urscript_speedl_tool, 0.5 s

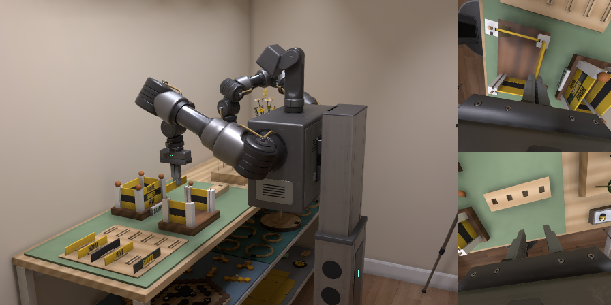R -8 537 2004, 0 100 0, 46 0 89, 37. L -205 557 1724, 0 100 0, -89 0 46, 3. Base. Camera 727, 0 25 97, 100 2 0

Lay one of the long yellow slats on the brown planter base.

speedl(in_tool([0.000, 0.000, 0.000, 0.00, 0.00, 0.00]), a=5) # right
rq_move(168) # right
speedl(in_tool([-0.009, 0.000, 0.009, 0.00, 0.00, 0.00]), a=5) # left
rq_move(255) # left
set_base([0.000, 0.000, 0.000])
